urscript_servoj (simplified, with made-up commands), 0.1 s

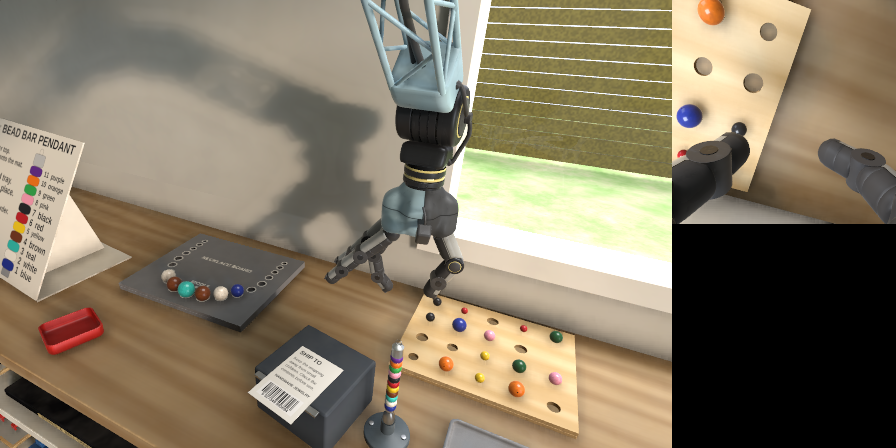R joints 18 56 14 80 -15 46 -108, 837 -134 94, 0 0 -100, -32 95 0, 49, tips 0 -37 176, 30 124 157, 0 35 179, -30 119 162. Torso joints 634. Camera 277 -290 480, 79 42 -44, 48 -88 3
servoj([0.3178, 0.9717, 0.2363, 1.3978, -0.2668, 0.8067, -1.8888])
rq_move(172)
set_thumb([0.000, -0.037, 0.176])
set_index([0.030, 0.124, 0.157])
set_middle([0.000, 0.035, 0.179])
set_ring([-0.030, 0.119, 0.162])
set_torso([0.634])

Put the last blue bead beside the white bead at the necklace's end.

servoj([0.3903, 1.0243, 0.2778, 1.3010, -0.2999, 0.8587, -2.0589])
set_middle([0.000, 0.036, 0.178])
set_ring([-0.030, 0.123, 0.158])
